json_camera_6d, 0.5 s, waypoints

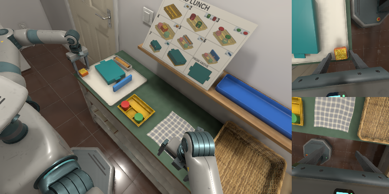R 112 284 602, -11 59 80, 72 60 -34, 128. L -463 -199 1058, -11 59 80, -66 56 -51, 75. Base. Camera 825, 11 -59 -80
{"right": {"position": [0.112, 0.284, 0.602], "rotation": [0.685, -0.535, 0.496, 0.720, 0.603, -0.344], "gripper": 0.128}, "left": {"position": [-0.463, -0.199, 1.058], "rotation": [0.744, 0.582, -0.327, -0.658, 0.557, -0.507], "gripper": 0.075}, "base": [0.000, 0.000, 0.000]}

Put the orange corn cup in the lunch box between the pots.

{"right": {"position": [0.112, 0.285, 0.601], "rotation": [0.684, -0.535, 0.495, 0.720, 0.602, -0.344], "gripper": 0.128}, "left": {"position": [-0.463, -0.196, 1.061], "rotation": [0.745, 0.582, -0.327, -0.658, 0.559, -0.505], "gripper": 0.049}, "base": [0.000, 0.000, 0.000]}
